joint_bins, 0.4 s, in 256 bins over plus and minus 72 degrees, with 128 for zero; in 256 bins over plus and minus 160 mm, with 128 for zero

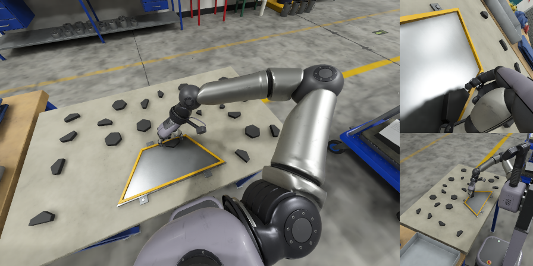R joints 119 49 61 122 -56 -43 -37, 379 -11 24, 1 -1 -100, -3 100 -1, 43, tips 12 1 105, 12 78 106, 5 36 62, -8 34 56. Torso joints 672. Base. Head -21 58. Camera 115 -26 470, 50 -19 -85, -36 -93 0

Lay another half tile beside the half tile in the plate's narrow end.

137 127 124 126 124 140 151 141 128 128 128 128 128 128 128 128 128 128 128 128 128 128 128 128 128 128
